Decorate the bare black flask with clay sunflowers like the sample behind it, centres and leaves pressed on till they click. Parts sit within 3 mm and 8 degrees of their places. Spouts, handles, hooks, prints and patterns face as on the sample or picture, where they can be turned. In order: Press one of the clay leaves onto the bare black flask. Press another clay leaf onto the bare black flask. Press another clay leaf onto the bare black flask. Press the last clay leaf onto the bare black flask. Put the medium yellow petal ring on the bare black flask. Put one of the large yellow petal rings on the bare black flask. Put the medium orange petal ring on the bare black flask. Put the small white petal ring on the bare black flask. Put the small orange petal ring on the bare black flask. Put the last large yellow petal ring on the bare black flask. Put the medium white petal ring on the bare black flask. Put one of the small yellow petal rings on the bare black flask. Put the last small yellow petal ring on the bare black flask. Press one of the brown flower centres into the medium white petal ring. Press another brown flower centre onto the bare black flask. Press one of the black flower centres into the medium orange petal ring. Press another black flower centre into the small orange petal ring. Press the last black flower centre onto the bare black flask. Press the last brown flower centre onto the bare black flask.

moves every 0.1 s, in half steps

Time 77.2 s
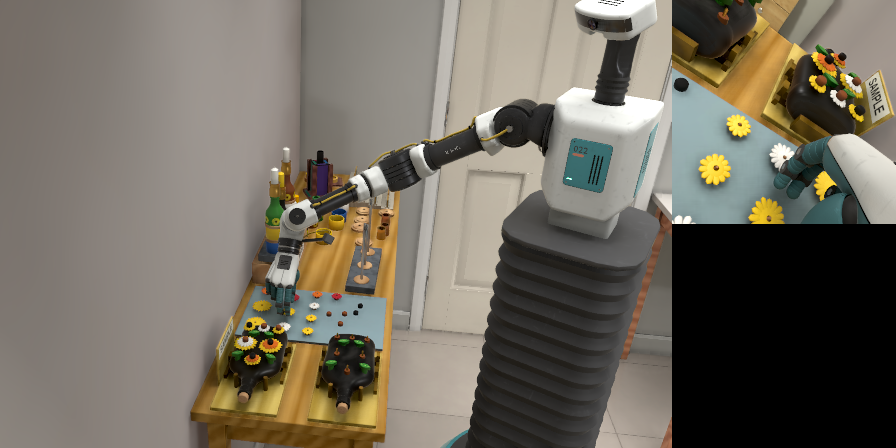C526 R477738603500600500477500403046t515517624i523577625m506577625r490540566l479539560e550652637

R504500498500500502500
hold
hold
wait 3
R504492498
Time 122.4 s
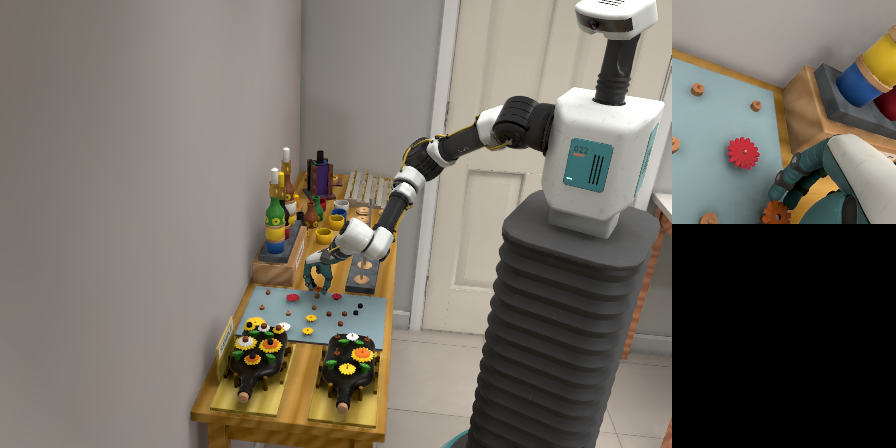C526 R496736623500600500420500560024t515526624i524564626m506566625r491540559l479539553e569652660

R509470452r499501498l500501499
R513466430
R516464414
R520462402r500501499l500501499
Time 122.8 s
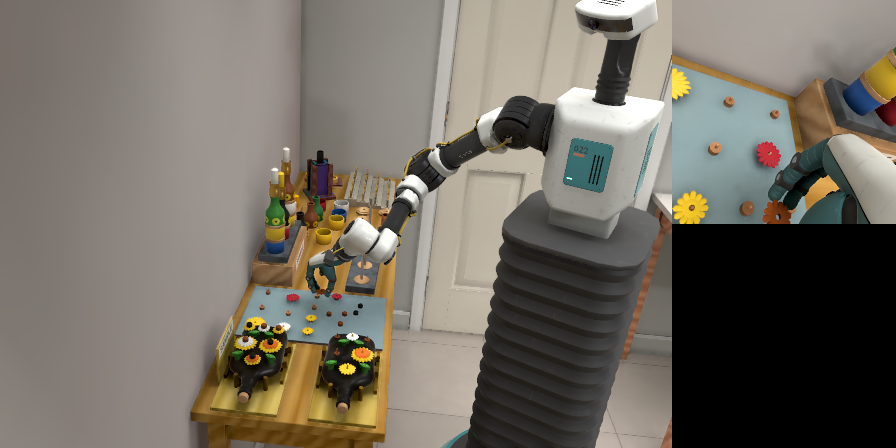C526 R499729609500600500420500560024t515526624i524564626m506566625r490540557l479540552e570659655

R520460394
R522460390
R522462390r500502499l500501499
R522464390
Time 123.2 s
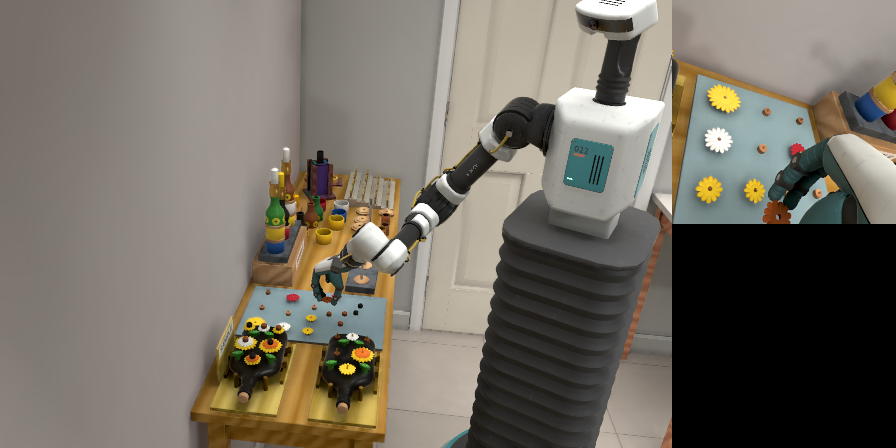C526 R503723590500600500420500560024t515526624i524564626m506566625r490542557l478541551e576675636

R520466390
R520470392
R522474394
R522480392
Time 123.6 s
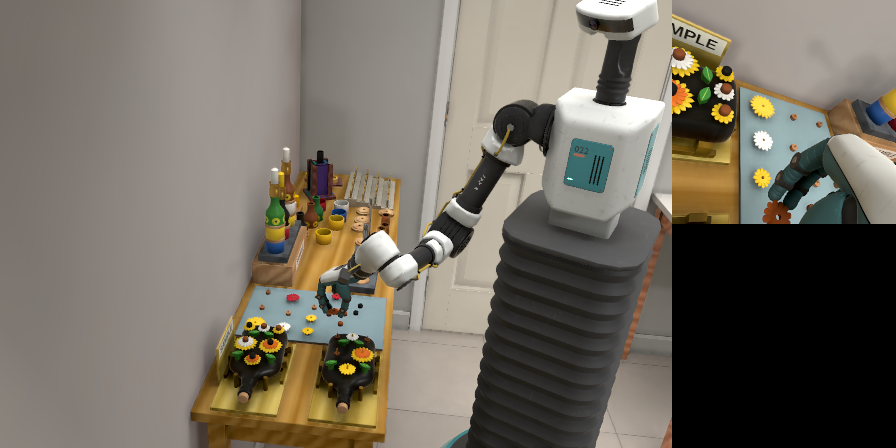C526 R506717568500600500420500560024t515526624i524564626m506566625r490543556l478541551e581685610

R522484392
R522488392
R522494396
R522498400
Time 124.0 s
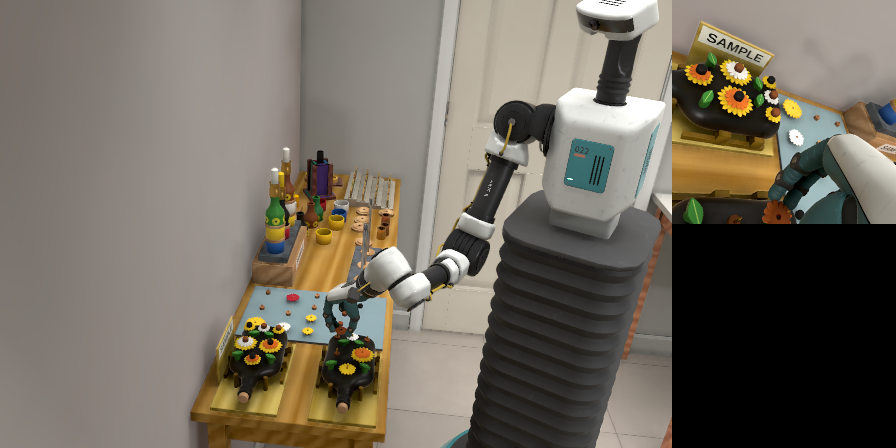C526 R511715544500600501420500560024t515526624i524564626m506566625r490543556l478541551e586684586

R520500410
R515504426
R513506442
R511508460
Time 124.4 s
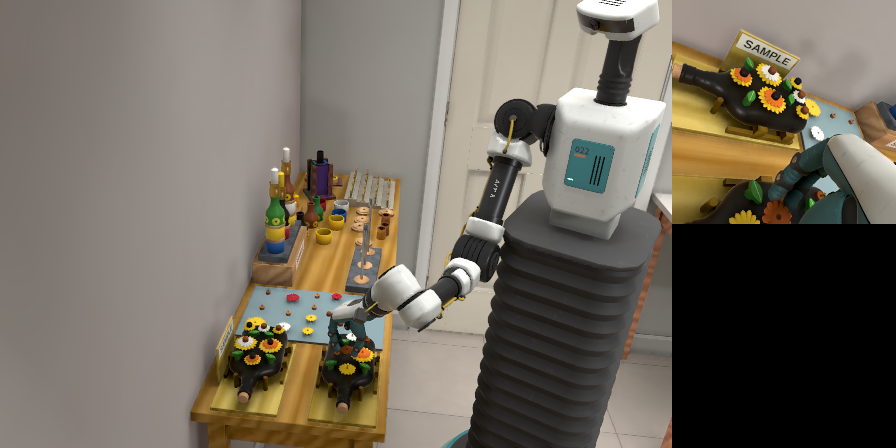C526 R513716529500600501420500560024t515526624i524564626m506566625r490543556l478541551e589680572

R506506476
R504506490
R504506498
hold
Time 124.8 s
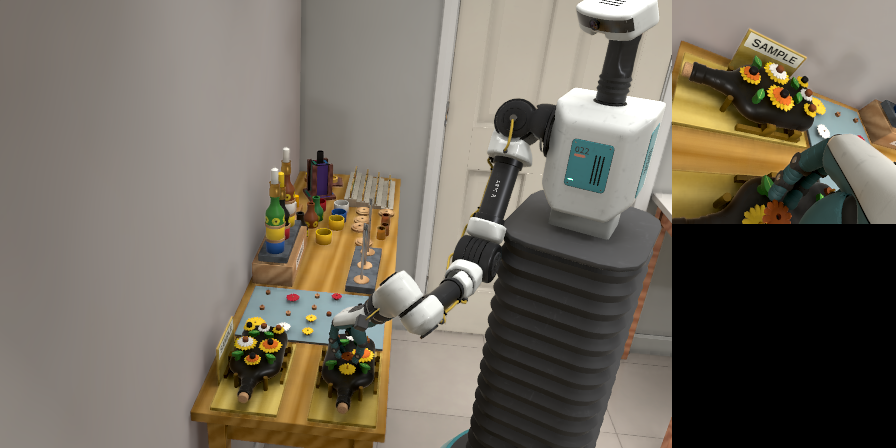C526 R514718527500600500420500560024t515526624i524564626m506566625r490543556l478541551e589679570

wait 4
R502496502
R504496504
hold
hold
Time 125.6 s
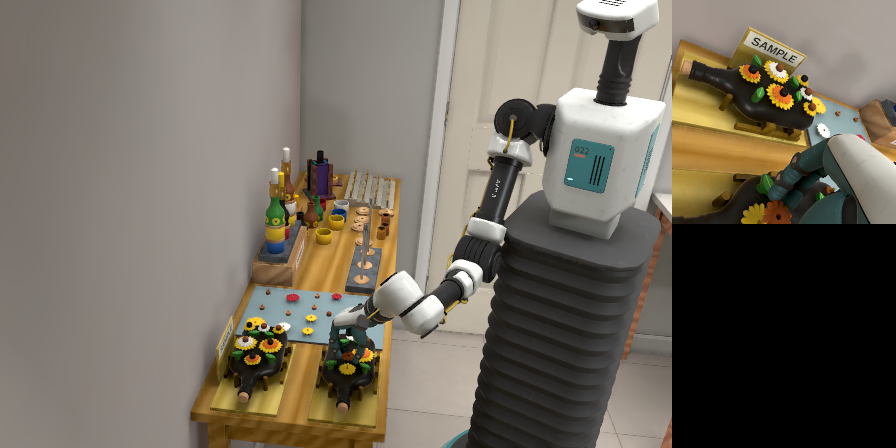C526 R514718528500600500420500560024t515526624i524564626m506566625r490543556l478541551e590680570

hold
R502506500
R500514500500502502500
R500520502
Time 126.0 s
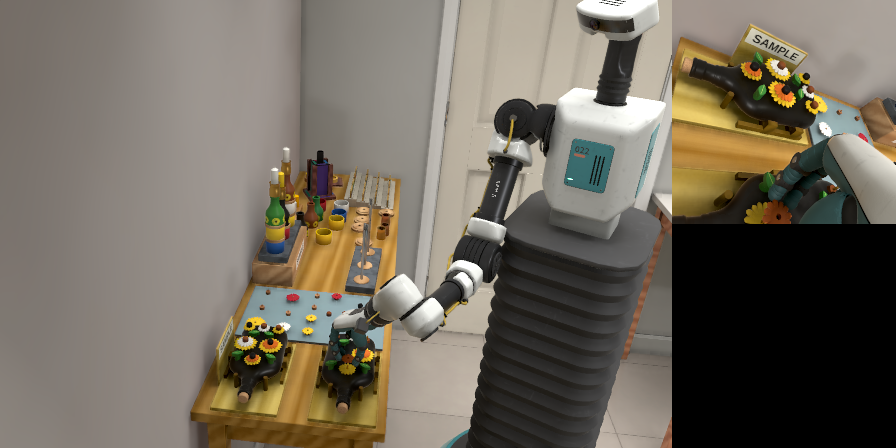C526 R514721528500600500421500561024t515526624i524564626m506566625r490543556l478541551e590680570

R500518502
R502514502
R502508500
R502506500
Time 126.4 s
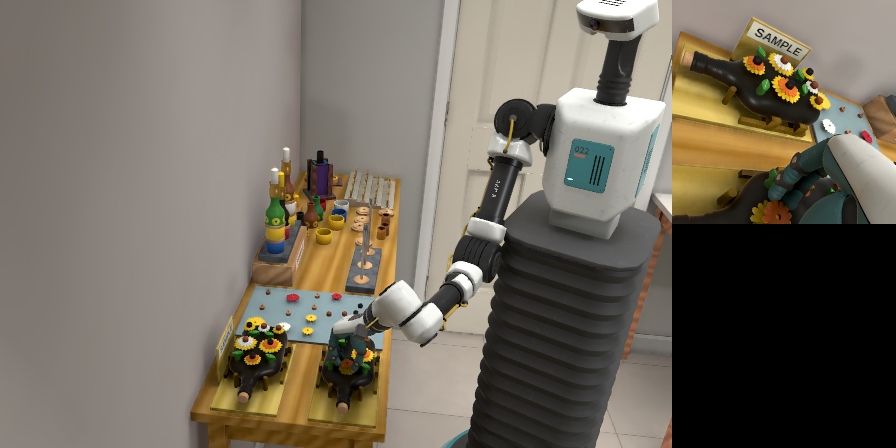C526 R514724528500600500421499561024t515526624i524564626m506566625r490543556l478541551e590680571

R502506500
R504504500
hold
hold
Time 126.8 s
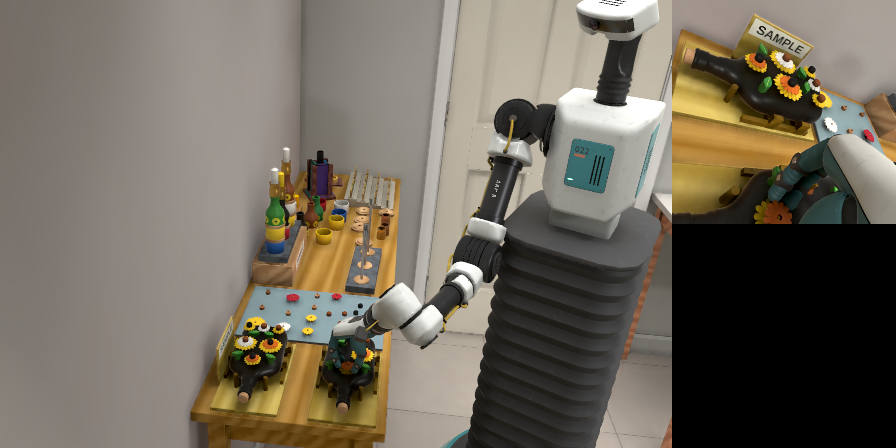C526 R514725528500600500421499561024t515526624i524564626m506566625r490543556l478541551e590680571

hold
Rt500504499i500498499m500498499
Rt500499500i500499500m500499500
Rt500498500i500502500m500502500
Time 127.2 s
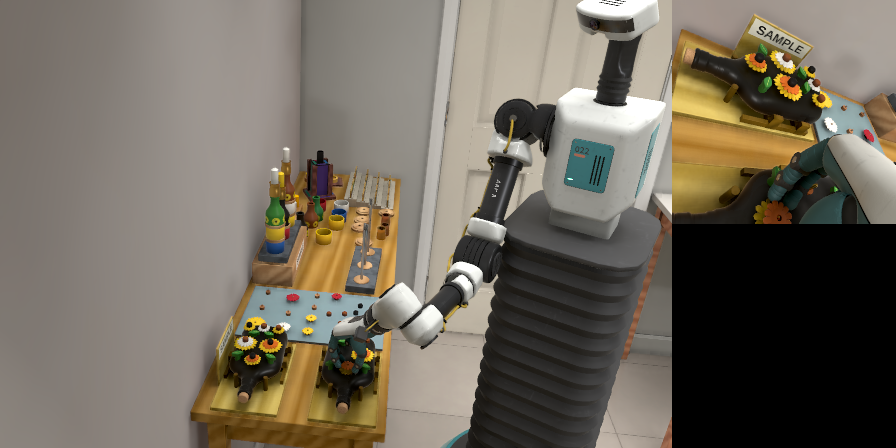C526 R514725528500600500421499561026t515525624i524564626m506566625r490543556l478541551e590680571

Rt500496500i500505500m500505500
hold
Rt500499500i500506500r500499501l500499501
Rr500497503l501498503
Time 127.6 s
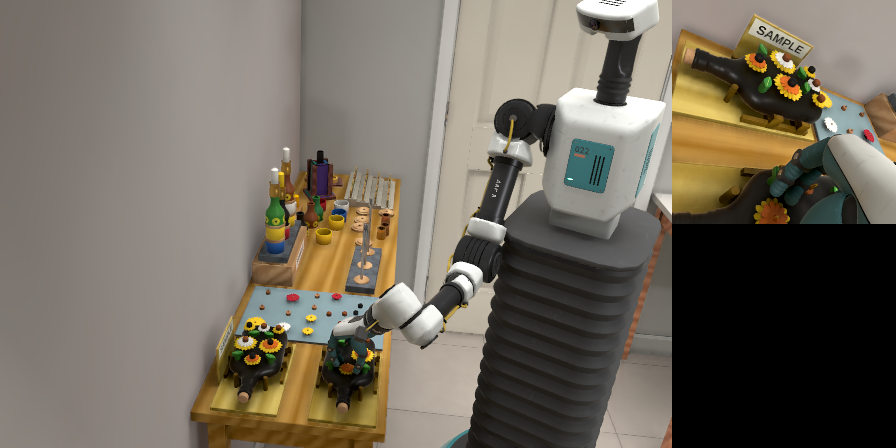C526 R514725528500600500421499561034t515522624i524570626m506571625r490542556l478541551e590680571

Ri500502500r500498506l501498505
R502492500r500499504
R502486500r500500503
R500476504500498500500t500489500i500511500m500512500r500500502l500500502
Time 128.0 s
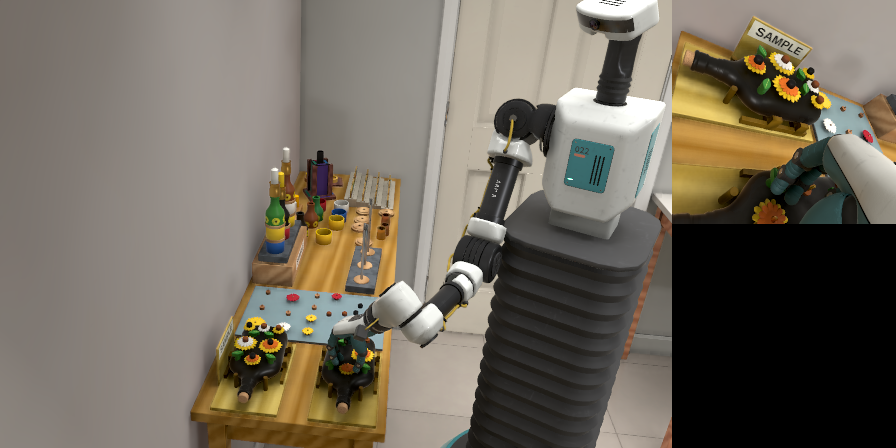C526 R514724528500600500421500561034t515522624i524572626m506571625r490540562l479539556e590680571

R496470508500496500500t500486500i500514500m500515500
R486466518500490500500r500500502l500500502
R478466528500484500500r500500502l500500502
R463468541500478500500r500500502
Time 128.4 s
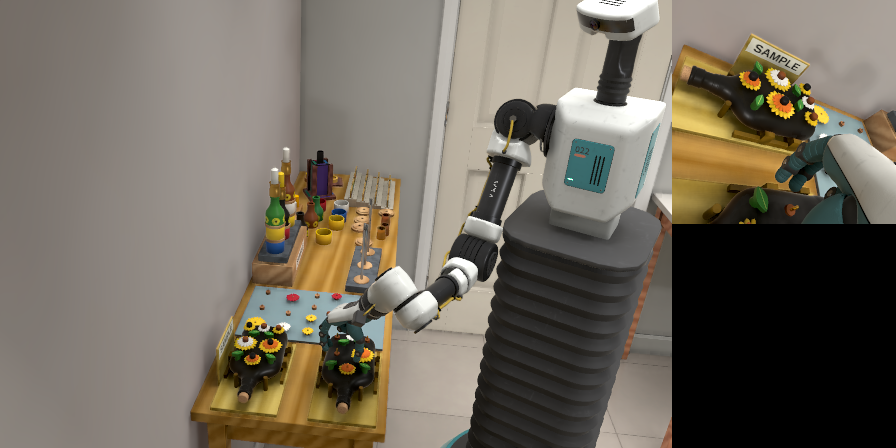C526 R511718531500600500417500556061t515509624i524585626m506585625r490540564l478539558e588681574

R453470553500472500500r500500502l500500502
R441472563500466500500
R437474571500462500500
R433478575500460502500
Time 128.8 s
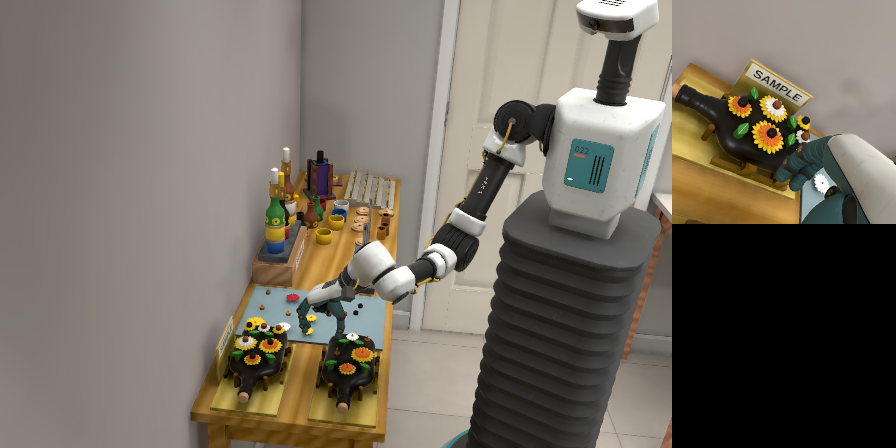C526 R498713545500600500405500532062t515508624i524585626m506586625r490540566l478539560e580682589

R431480577500460502500
R431486575500460500500
R433490575500460500500
R433496575500460500500
